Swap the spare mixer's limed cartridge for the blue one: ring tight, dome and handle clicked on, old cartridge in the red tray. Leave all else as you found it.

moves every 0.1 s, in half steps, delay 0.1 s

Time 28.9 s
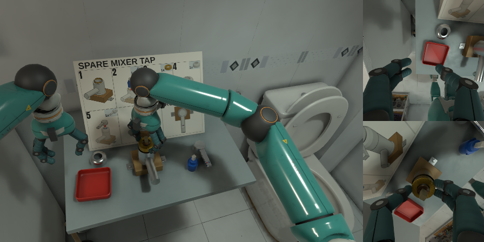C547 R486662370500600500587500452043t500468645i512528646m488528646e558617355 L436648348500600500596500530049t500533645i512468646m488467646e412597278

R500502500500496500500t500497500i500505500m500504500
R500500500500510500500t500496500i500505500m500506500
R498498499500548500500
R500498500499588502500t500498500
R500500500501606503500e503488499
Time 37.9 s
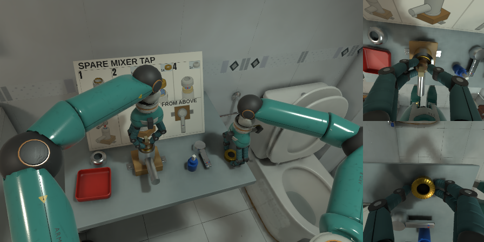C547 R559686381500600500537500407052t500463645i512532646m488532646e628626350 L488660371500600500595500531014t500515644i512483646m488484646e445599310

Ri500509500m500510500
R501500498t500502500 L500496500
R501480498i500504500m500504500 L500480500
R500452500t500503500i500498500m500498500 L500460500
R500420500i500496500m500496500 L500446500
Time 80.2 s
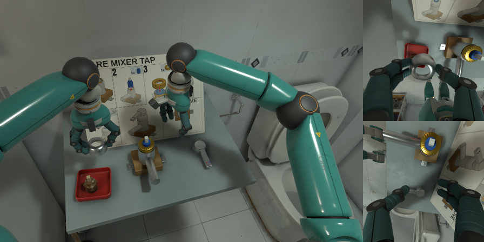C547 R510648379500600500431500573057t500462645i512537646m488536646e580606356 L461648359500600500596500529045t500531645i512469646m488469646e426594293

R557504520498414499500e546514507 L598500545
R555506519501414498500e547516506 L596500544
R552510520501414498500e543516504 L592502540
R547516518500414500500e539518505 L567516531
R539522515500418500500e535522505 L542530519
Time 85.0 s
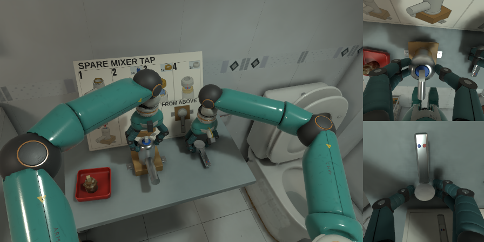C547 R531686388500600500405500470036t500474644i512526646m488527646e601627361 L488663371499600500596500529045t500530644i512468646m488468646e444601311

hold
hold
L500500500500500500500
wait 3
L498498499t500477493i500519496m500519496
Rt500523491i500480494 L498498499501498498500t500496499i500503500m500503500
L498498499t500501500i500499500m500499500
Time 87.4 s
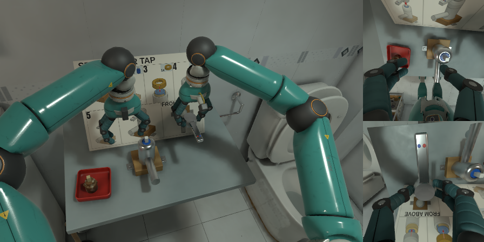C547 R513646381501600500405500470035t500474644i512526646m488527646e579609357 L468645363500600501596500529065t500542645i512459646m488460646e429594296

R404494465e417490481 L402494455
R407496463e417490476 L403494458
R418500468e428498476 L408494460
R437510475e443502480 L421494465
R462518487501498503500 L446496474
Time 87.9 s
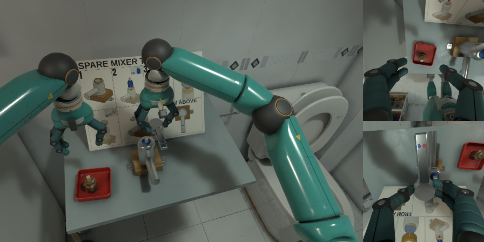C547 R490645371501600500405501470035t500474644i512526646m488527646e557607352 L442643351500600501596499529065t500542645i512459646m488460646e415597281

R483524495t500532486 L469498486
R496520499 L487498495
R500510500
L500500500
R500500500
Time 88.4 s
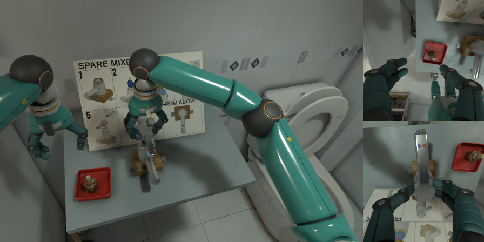C547 R486650370500600500405500469035t500474644i512526646m488527646e557609352 L436643348500600500596500529065t500542645i512459646m488460646e413597278

hold
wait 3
R503500497
hold
hold
hold
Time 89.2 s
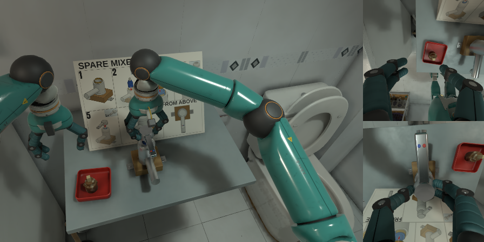C547 R486650370500600500405500469035t500474644i512526646m488527646e557609352 L436643348500600500596500529065t500542645i512459646m488460646e413597278

R501502496503502497500
R503504493506502496500
R502506494505502498500
R501510498
R500516500
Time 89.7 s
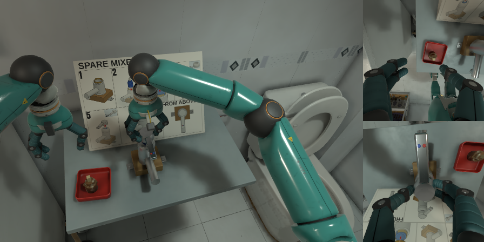C547 R487651369501600503405502470035t500474644i512526646m488527646e558609353 L436643348500600500596500529065t500542645i512459646m488460646e413597278

R500518500
R500518500
R501522498
R501520498
R501518498
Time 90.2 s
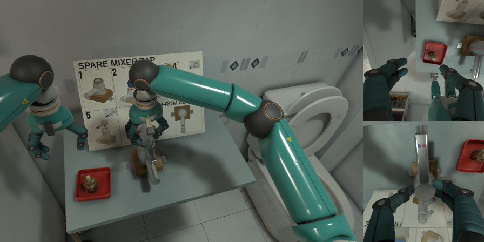C547 R487656369501600504404502471035t500474644i512526646m488527646e558612354 L436643348500600500596500529065t500542645i512459646m488460646e413597278

R501522496
R501528496
R501534498t500534484m500472490
R501540498
R501540498
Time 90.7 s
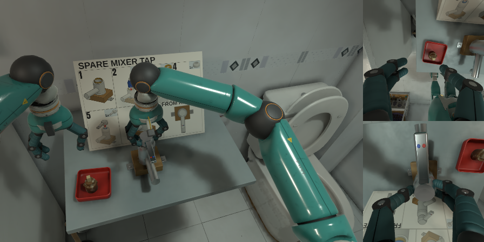C547 R486656369500600504404501471035t500474644i512525645m488527646e559612354 L436643348500600500596500529065t500542645i512459646m488460646e413597278

Rt500535483i500473490m500471489
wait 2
R501526496m500471490
R501516496
R501508496
R501500496
R501498496
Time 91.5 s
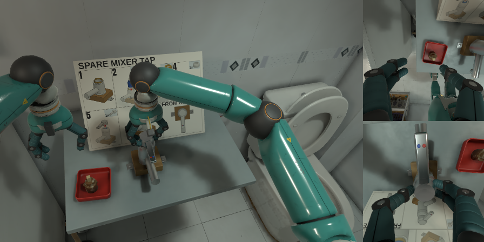C547 R487656369500600504404501471035t500474644i512526645m488527646e559613354 L436643348500600500596500529065t500542645i512459646m488460646e413597278

R501496496
hold
R501496496
hold
hold
R501498498500500500500
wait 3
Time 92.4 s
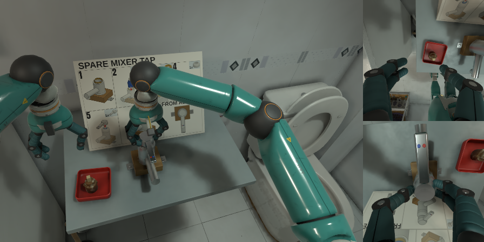C547 R487656369500600503404501471035t500474644i512526645m488527646e559613354 L436643348500600500596500529065t500542645i512459646m488460646e413597278

R500500500500500500500
hold
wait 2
R501498498501498496500t500526490i500480494m500478494
R501496496t500508498i500494499m500493499
Rt500499500i500501500m500501500
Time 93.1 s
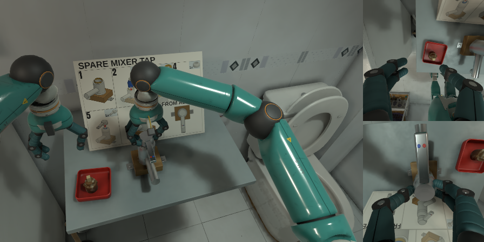C547 R486656369501600503405501470036t500474644i512526645m488527646e559612354 L436643348500600500596500529065t500542645i512459646m488460646e413597278

R501496496499500497500t500498500i500502500m500502500
R501498496t500497500i500503500m500503500
R501500498501498498500t500496500i500504500m500503500
Rt500492500i500507500m500507500
R500496500500502500500t500493501i500507501m500507500
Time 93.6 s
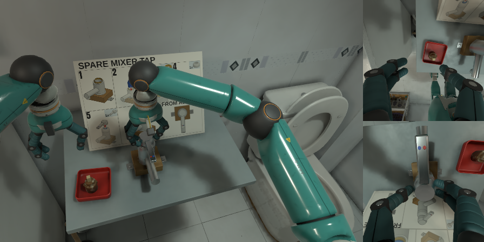C547 R487656369502600503405503469045t500469645i512530646m488532646e558612354 L436643348500600500596500529065t500542645i512459646m488460646e413597278

R501480498m500505500
R501458498m500502500
R506438500t500499500
R514428503497500501500t500499500m500499500e504462484
R541444510e535458494
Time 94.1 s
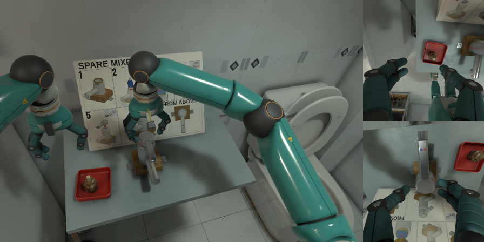C547 R488645369502600503405502470056t500463645i512536647m488537646e557606351 L436643348500600500596500529065t500542645i512459646m488460646e413597278

R571470515497500501500e571472511
R594490522e593492521
R603496523497500501500e601492516
R601498522e600490507
R591496519497500501500e589494503
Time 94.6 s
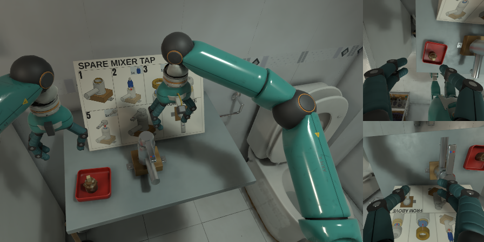C547 R510639374500600501404501470057t500463645i512536647m488536646e582601354 L436643348500600500596500529065t500542645i512459646m488460646e413597278

R570500514e564502501
R544500509e537502499
R520500504
hold
hold
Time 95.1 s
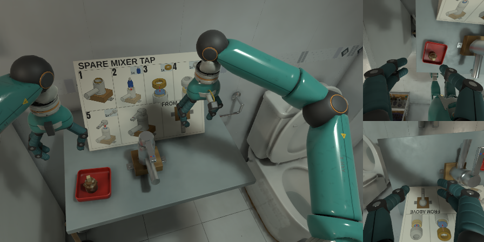C547 R523639377500600500405500470057t500463645i512536647m488536646e592602354 L436643348500600500596500529065t500542645i512459646m488460646e413597278

hold
hold
hold
hold
hold
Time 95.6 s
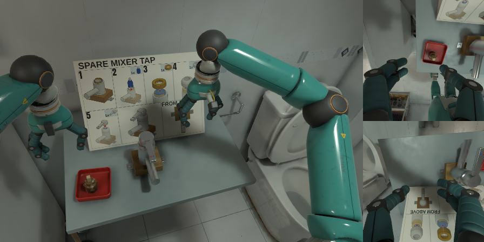C547 R523639377500600500405500470057t500463645i512536647m488536646e591602354 L436643348500600500596500529065t500542645i512459646m488460646e413597278

hold
hold
hold
hold
hold
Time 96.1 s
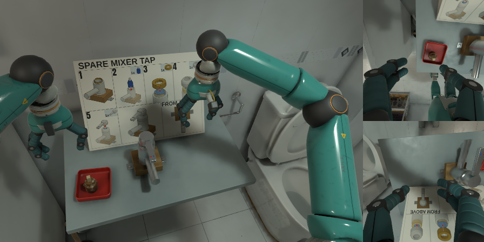C547 R523639377500600500404500470057t500463645i512536647m488536646e591602354 L436643348500600500596500529065t500542645i512459646m488460646e413597278

done
